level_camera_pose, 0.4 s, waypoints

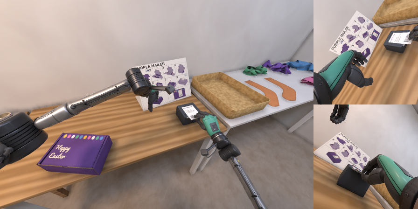R 226 477 441, -26 49 83, -17 -87 47, 0, tips 15 39 124, 21 53 124, 4 53 126, -13 51 122, -27 50 109. L -18 361 422, 1 100 7, -25 7 -97, 56, tips 15 -12 124, 21 -82 125, 4 -83 125, -13 -83 121, -28 -84 109. Base. Head 0 35. Camera 561, 0 65 76, 100 0 0
R556619360474549583483413547000t500500500i500500500m500500500r500500500l500500500 L496590356501600507475507403056t500500500i500500500m500500500r500500500l500500500 B500500500 E500500

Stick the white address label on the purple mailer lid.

R557611358474550583483413547000t501516494i499492497m500493497r500498498l500499500 Lr500501500 E501501
